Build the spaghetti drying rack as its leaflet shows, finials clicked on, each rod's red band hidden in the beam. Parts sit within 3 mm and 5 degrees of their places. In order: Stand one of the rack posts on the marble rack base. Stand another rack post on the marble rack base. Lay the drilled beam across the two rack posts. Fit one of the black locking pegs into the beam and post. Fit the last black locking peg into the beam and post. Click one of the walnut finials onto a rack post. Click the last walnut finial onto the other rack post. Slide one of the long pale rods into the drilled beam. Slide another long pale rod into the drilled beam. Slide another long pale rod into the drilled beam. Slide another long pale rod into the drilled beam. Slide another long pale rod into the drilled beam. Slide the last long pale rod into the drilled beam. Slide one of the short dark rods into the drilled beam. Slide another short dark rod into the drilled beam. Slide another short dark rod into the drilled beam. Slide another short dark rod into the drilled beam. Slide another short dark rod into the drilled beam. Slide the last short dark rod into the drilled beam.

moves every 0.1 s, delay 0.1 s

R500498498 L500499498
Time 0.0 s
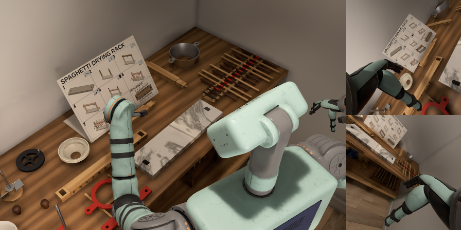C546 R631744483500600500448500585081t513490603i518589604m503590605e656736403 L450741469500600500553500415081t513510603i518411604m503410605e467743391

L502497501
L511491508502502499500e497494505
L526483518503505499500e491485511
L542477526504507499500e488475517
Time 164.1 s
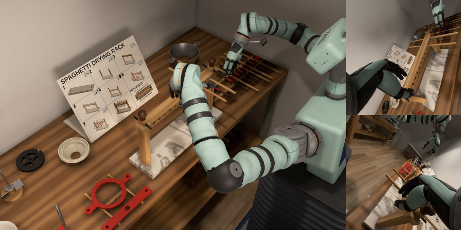C546 R559744551493599491437488423017t512525604i518554606m504554605e638734600 L503715477500600500536500407035t512484605i518437605m504437605e533700392

R517527546500501499500
R512532549
R508535551
R506537551501501500500
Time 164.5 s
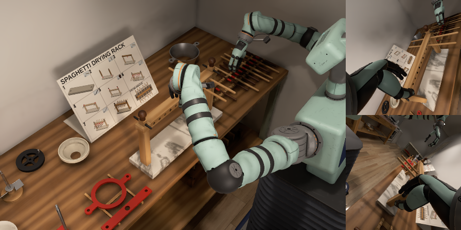C546 R564757572494599490436488424017t512525604i518554606m504554605e649741602 L503715477500600500536500407035t512484605i518437605m504437605e533700392

R505538549
R506539548502501500500
R509539548
R513540547501501500500
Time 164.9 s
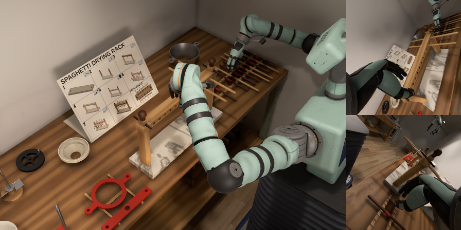C546 R566774594493599491435489425017t512525604i518554606m504554605e652748601 L503715477500600500536500407035t512484605i518437605m504437605e533700392

R515541544501501500500
R515539537
R513535528502501500500
R509527516
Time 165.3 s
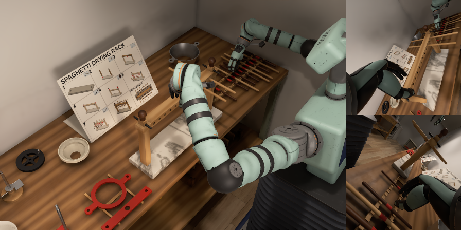C546 R572792612493599491435488425017t512525604i518554606m504554605e651754598 L503715477500600500536500407035t512484605i518437605m504437605e533700392

R504519507
R502509502
hold
hold
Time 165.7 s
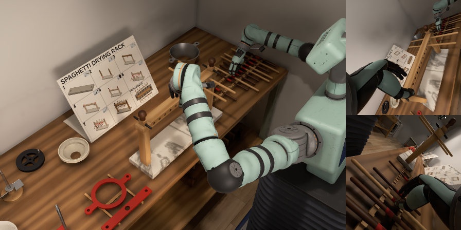C546 R574799615493599492434489425017t512525604i518554606m504554605e650756598 L503715477500600500536500407035t512484605i518437605m504437605e533700392

hold
hold
R500499499
hold
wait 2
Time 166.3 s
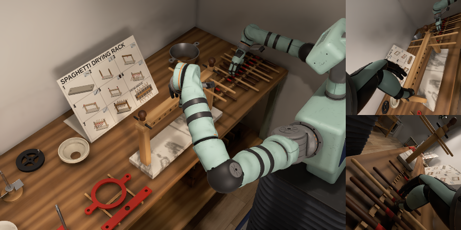C546 R573799615493599492434490425017t512525604i518554606m504554605e650756597 L503715477500600500536500407035t512484605i518437605m504437605e533700392

R501505499
R501512498499501500500
R501513498
R501511499
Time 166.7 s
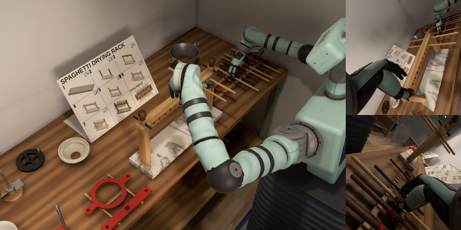C546 R573804614493599491433489426017t512525604i518554606m504554605e649758596 L503715477500600500536500407035t512484605i518437605m504437605e533700392

hold
R501500499
hold
hold
Rt500504500i500497500m499497500
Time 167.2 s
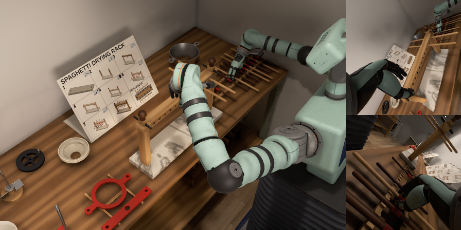C546 R573805614493599491434489426017t512525604i518554606m504554605e649758596 L503715477500600500536500407035t512484605i518437605m504437605e533700392

R501499500
Rt500504500m500497500
Rt501505500i500497500m500497500
Rt501505500i500497500m500497500
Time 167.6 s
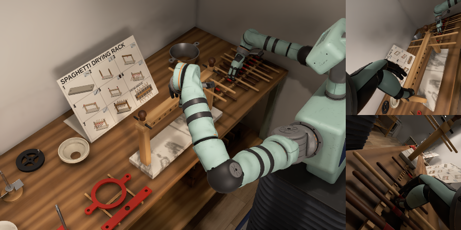C546 R573805614493599491433489426009t513529604i518551606m503551605e649758596 L503715477500600500536500407035t512484605i518437605m504437605e533700392

Rt501506499m500497500
Rt501507498i500497500
Rt501509498m501497500
Rt500509497
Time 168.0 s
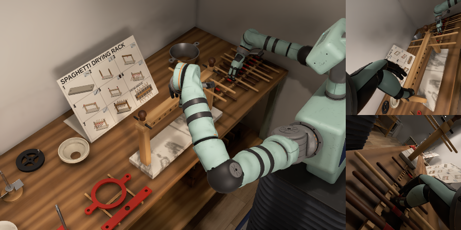C546 R573805614493599492434489426006t513531605i518550606m503550606e649758596 L503715477500600500536500407035t512484605i518437605m504437605e533700392

Rt500509497i500496499m501496499
Rt499510497
hold
R501497499
